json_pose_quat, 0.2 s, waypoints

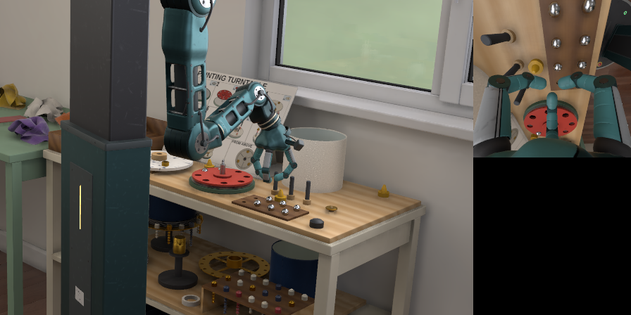R 402 64 856, 0 0 -100, -93 36 0, 22, tips 0 -19 137, 17 10 137, -17 10 137. Base. Camera -869 -1530 1449, 57 78 -25, 82 -57 6
{"arm": {"position": [0.402, 0.064, 0.856], "rotation": [0.001, 0.566, -0.824, -0.002], "gripper": 0.022, "thumb": [0.000, -0.019, 0.137], "index": [0.017, 0.010, 0.137], "middle": [-0.017, 0.010, 0.137]}, "base": [0.000, 0.000, 0.000]}

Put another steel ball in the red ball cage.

{"arm": {"position": [0.393, 0.050, 0.831], "rotation": [0.000, 0.570, -0.822, -0.002], "gripper": 0.023}}
